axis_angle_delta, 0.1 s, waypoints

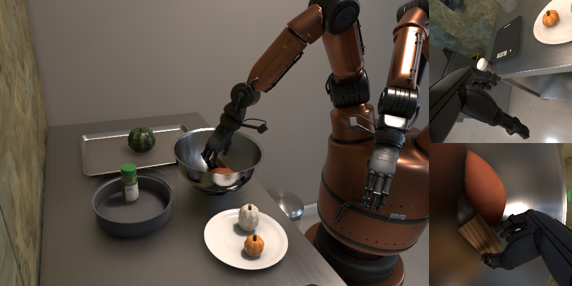R 326 -486 64, -40 -15 -90, 87 -37 -32, 41, tips 13 13 105, 18 66 105, 3 66 106, -10 66 102. L 422 -77 140, 0 0 -100, -100 0 0, 81, tips 13 10 103, 18 -89 104, 3 -89 105, -11 -90 102. Camera 1158 -184 590, -82 -32 -47, -39 92 6

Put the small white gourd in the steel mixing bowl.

right position: 1.4 1.2 2.4; rotation: -0.77 0.62 -0.15 0.1; gripper: 4.1; thumb: 0.0 0.0 0.0; index: 0.0 0.0 0.0; middle: 0.0 0.0 0.0; ring: 0.0 0.0 0.0
left position: 0.0 0.0 0.0
